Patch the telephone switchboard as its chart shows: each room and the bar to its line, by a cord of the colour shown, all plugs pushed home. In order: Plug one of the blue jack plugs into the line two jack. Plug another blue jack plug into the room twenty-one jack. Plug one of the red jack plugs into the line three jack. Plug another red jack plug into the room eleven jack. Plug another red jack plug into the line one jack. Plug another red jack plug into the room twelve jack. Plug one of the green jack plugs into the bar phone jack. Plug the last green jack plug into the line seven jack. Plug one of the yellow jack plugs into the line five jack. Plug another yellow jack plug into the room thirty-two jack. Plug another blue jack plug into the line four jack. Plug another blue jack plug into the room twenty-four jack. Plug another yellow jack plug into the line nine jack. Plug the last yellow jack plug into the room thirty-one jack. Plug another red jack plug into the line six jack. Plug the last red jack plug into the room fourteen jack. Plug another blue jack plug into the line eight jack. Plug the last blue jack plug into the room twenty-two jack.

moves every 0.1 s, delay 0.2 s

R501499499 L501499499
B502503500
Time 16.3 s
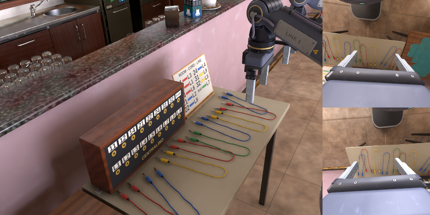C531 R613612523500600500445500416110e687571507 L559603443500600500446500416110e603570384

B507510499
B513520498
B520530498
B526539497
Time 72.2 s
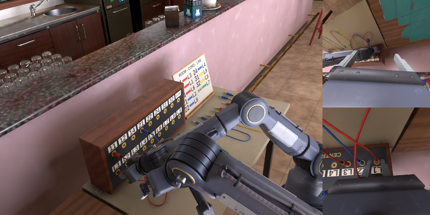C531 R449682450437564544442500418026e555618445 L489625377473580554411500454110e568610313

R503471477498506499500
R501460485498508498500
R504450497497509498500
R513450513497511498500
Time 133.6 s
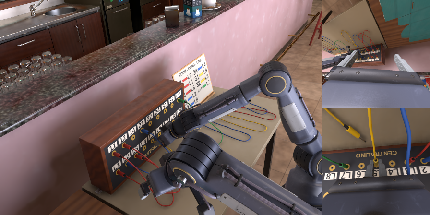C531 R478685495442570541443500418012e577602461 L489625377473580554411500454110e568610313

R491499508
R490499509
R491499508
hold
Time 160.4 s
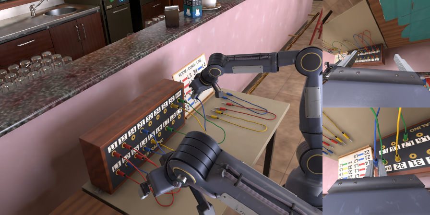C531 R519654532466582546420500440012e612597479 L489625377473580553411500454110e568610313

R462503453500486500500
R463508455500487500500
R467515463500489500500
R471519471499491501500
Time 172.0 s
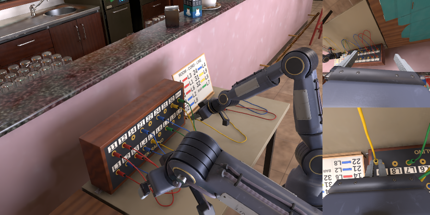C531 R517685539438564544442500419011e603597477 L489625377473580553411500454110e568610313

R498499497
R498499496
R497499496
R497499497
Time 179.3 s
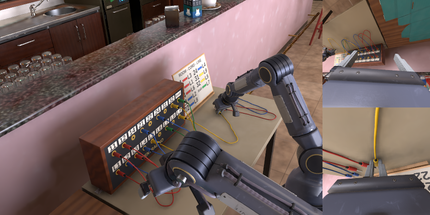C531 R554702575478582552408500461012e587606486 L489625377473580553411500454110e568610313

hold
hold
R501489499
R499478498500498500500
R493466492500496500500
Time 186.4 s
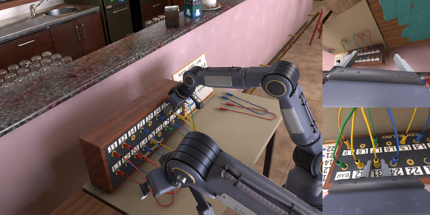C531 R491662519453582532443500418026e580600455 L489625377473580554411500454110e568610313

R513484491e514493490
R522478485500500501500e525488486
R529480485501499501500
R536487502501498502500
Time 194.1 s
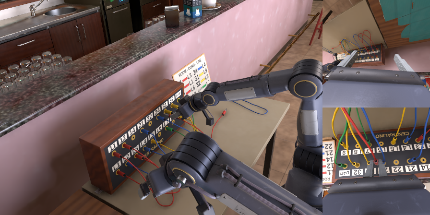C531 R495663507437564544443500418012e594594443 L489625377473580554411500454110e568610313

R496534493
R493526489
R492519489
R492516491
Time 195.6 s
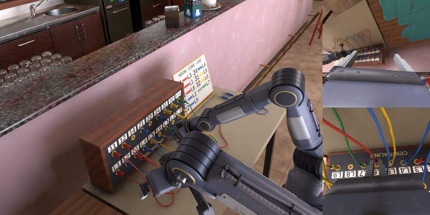C531 R491684502437564543443500418012e580600442 L489625377473580554411500454110e568610313

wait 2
R499499502
R498499504
R497499504
R497499504
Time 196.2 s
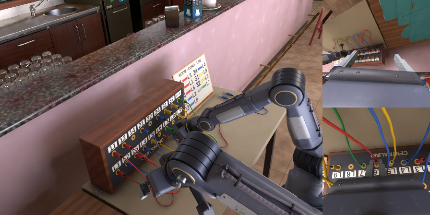C531 R491684502437564543443500418012e580600442 L489625377473580554411500454110e568610313

R496499504
R496500504
R496499503
R496499504
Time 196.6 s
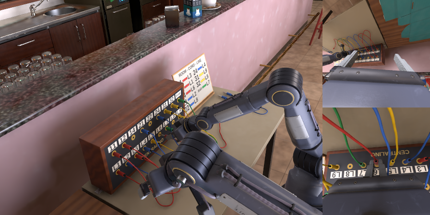C531 R489684504437564543443500418012e579600443 L489625377473580554411500454110e568610313

R496499504500500500500
R496499504
R495499504
R495499505
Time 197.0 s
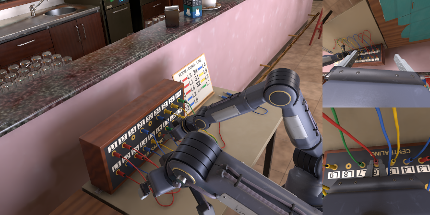C531 R487684505437564543443500418012e577601445 L489625377473580554411500454110e568610313

R495500505
R495499505
R494499506
R492499507
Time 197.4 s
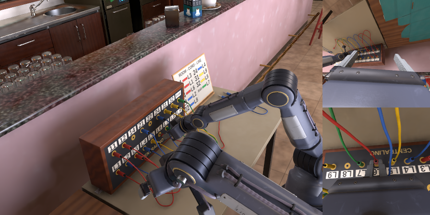C531 R486684506437565543443500418012e576602445 L489625377473580554411500454110e568610313

R491499508
R491499508
hold
R497499504
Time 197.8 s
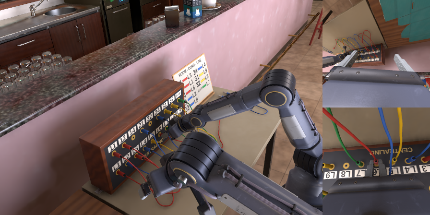C531 R484684507438566543443500418012e575603447 L489625377473580554411500454110e568610313

hold
hold
R499499502
R501499501501500501514
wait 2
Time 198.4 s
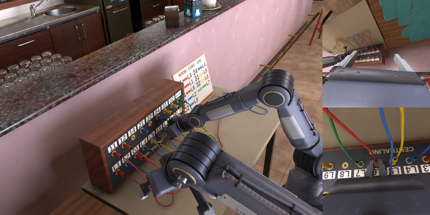C531 R483684508438565543443500418012e574603447 L489625377473580554411500454110e568610313

hold
hold
hold
hold
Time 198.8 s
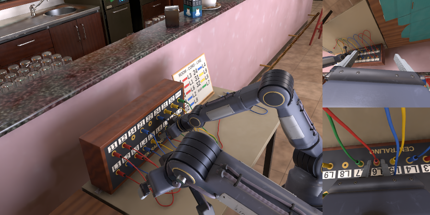C531 R483684508437565543443500418026e574603447 L489625377473580554411500454110e568610313

hold
R509496494
R516491489500501500509
R522487488
R525485491499502500500
R527479499498505500500
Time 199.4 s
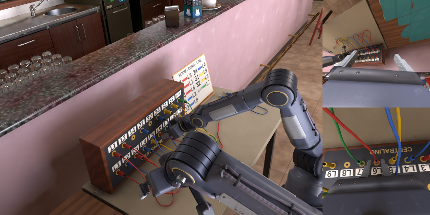C531 R486683506437565544443500418026e577601444 L489625377473580554411500454110e568610313

R525471506498508499500
R517460507498510498500
R510451506497512498500
R515451513496515498500
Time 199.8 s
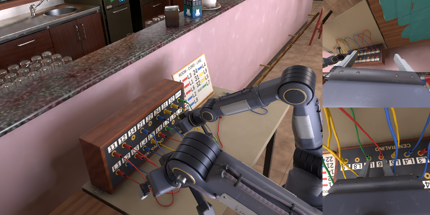C531 R497674505441566546438499422035e587597439 L489625377473580554411500454110e568610313

R526460524496516498500
R536475534497515498500
R541490538497514498500
R545498542497514498500
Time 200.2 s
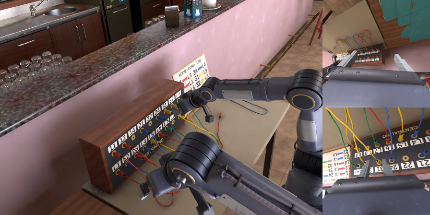C531 R503656511453570553424497435035e591597432 L489625377473580554411500454110e568610313

R544501541497513498500
R544506541497513498500
R542512539497513499500
R541522536497513499500e487503516
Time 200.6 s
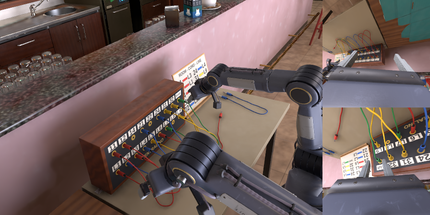C531 R520654528466574558412497452035e592596437 L489625377473580554411500454110e568610313

R539529534497514498500e482505517
R536536532497513498500e480507521
R533537529497512498500
R533539528497512498500
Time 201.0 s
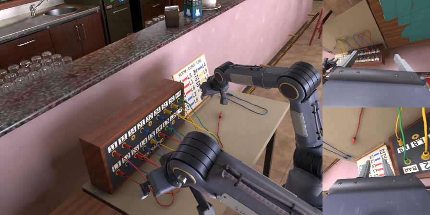C531 R537662544479577560405498470035e587597444 L489625377473580554411500454110e568610313

R533539528497513498500
R529540525497511499500
R525539520497509499500
R517534513498506500500
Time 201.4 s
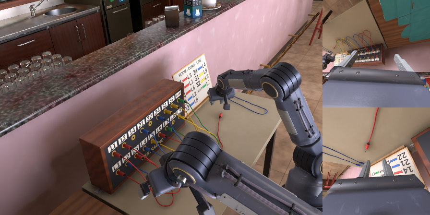C531 R550679557492580559401500487035e578601455 L489625377473580554411500454110e568610313

R508525506500503500500
R503513501500501500500
hold
hold
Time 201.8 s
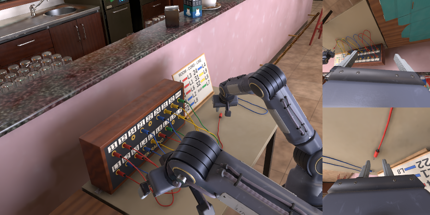C531 R557693564498582557400500497035e573605464 L489625377473580554411500454110e568610313

hold
hold
R499505503500499500500
R498510506501498500500
R499513506
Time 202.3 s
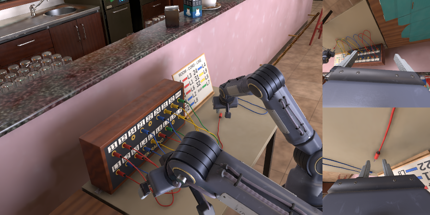C531 R557694564499582557400500497035e572606465 L489625377473580554411500454110e568610313

R500513504500499501500
R500512503500499501500
R501510502
R501506500
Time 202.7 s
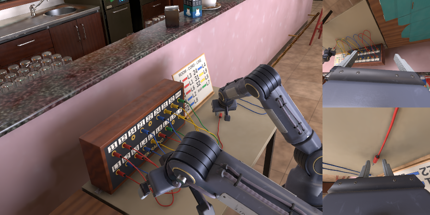C531 R556700566497582557400500495035e571608468 L489625377473580554411500454110e568610313

hold
hold
R500500500500500500465
hold
R501499500
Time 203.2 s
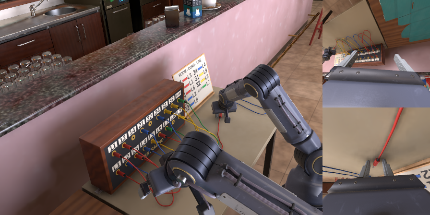C531 R556702566497582558400500495035e571608470 L489625377473580553411500454110e568610313

hold
hold
hold
hold
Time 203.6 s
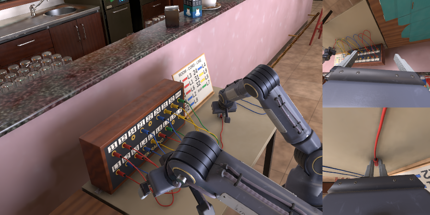C531 R556702566497582558400500495012e571608470 L489625377473580553411500454110e568610313

hold
R500490499500499500500
R499478498500498500500
R493465492500495500500
R487459485500493500500
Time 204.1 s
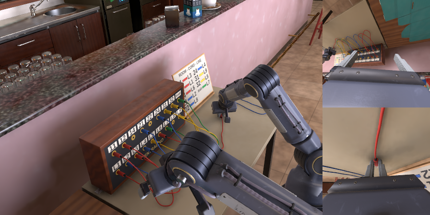C531 R556701566497582558400500494012e571608470 L489625377473580553411500454110e568610313

R480455478500492500500
R476456474500491500500
R473458471500490500500
R474460471500490500500
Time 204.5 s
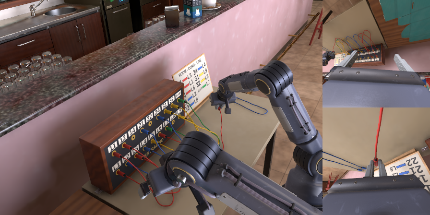C531 R551685560491582557401500485012e578601461 L489625377473580553411500454110e568610313

R474460472500491500500
R473461471500491500500e512494478
R471464468500490500500e509496480
R468469465500489500500
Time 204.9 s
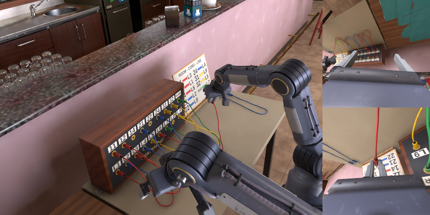C531 R540668548483582555404500471012e586597450 L489625377473580553411500454110e568610313

R465478462500490500500
R463487460500490500500
R462494458500490500500
R462497458499490500500
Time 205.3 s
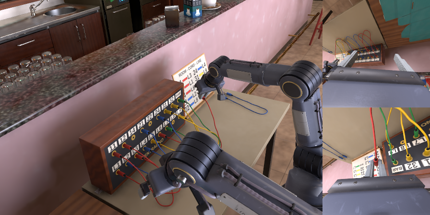C531 R527655533476582553409500458012e590596442 L489625377473580553411500454110e568610313

R462499458499490500500
R462500458500490500500
R463500459500490501500
R462499457500490501500e490507487
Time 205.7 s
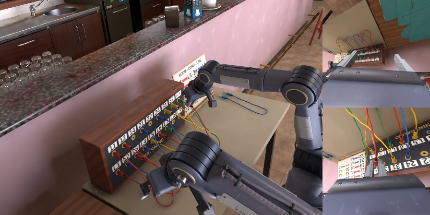C531 R511653515469582548416501445012e589597436 L489625377473580553411500454110e568610313

R463499458500490500500e488508487
R462499457500490500500e486509489
R462499458499490500500e486509491
R462499458499490500500
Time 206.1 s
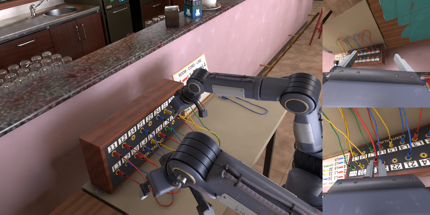C531 R496653497462582544425501434012e585600430 L489625377473580554411500454110e568610313

R463500459500490501500
R464504460500490501500
R469514468500491501500
R476522481500494500500
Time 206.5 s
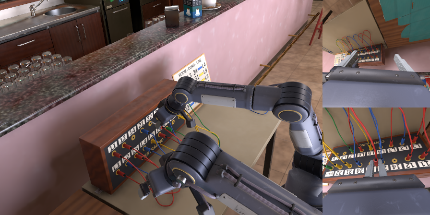C531 R480653478457582538435501424012e578604427 L489625377473580554411500454110e568610313

R481521494
R486515503
R493507505499499501500
hold
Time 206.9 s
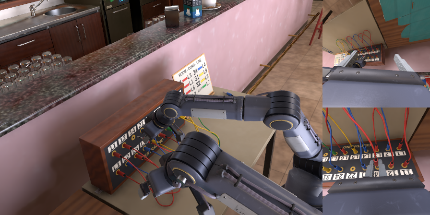C531 R469661468454582534442501419012e571609425 L489625377473580554411500454110e568610313

hold
hold
hold
hold
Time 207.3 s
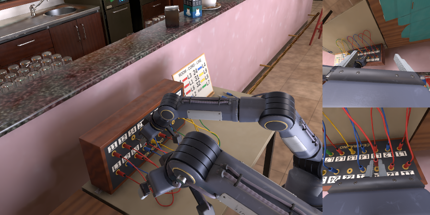C531 R467663470453582533443500418012e569610427 L489625377473580554411500454110e568610313

R501499502
R500498503
R498498504
R497499504
R497499504
R497499504
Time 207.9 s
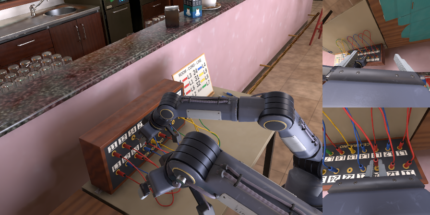C531 R466662470453582533443500418012e568610427 L489625377473580554411500454110e568610313

R496499504
R496499505
R496499505
R497499504
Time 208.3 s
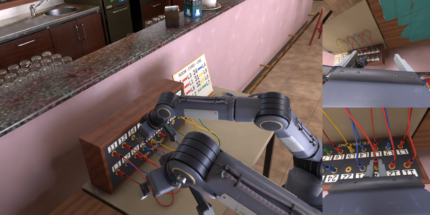C531 R464662472453582533443500418012e566611429 L489625377473580554411500454110e568610313

R496499505
R495499506
R495499506
R496499505
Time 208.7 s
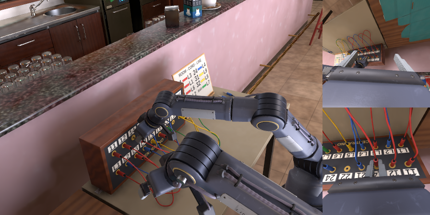C531 R462662473453582532443500418012e564612430 L489625377473580554411500454110e568610313

R494499506
R493500508
R492500509
R493500508
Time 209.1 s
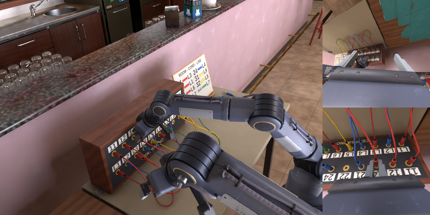C531 R461662474454583532443500418012e563613432 L489625377473580554411500454110e568610313

R494500506
R496500505
hold
hold
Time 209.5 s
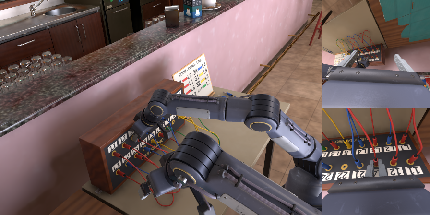C531 R459662475454583532443500418012e561615433 L489625377473580554411500454110e568610313

R499500503
R501500502502500502514
hold
R501499501
hold
